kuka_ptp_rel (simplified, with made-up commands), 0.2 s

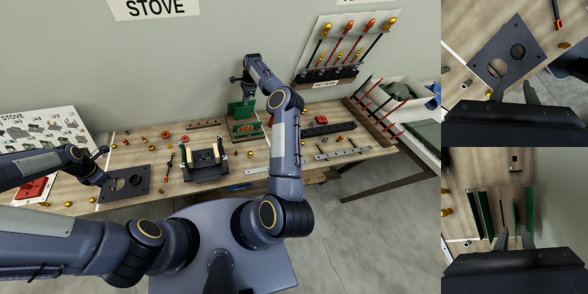R joints 9 66 17 30 -35 85 -89, 678 -289 172, 0 0 -100, 100 0 0, 26. L joints 41 16 10 114 -29 43 -56, 341 409 141, 0 -1 -100, -71 -71 1, 38. Torso joints 477. Base. Camera 41 -13 756, 52 -11 -85, -20 -98 0

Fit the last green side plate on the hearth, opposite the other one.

R: PTP_REL {A1 0.15, A2 0.16, A3 -0.03, A4 0.25, A5 -0.01, A6 -0.41, A7 0.04}
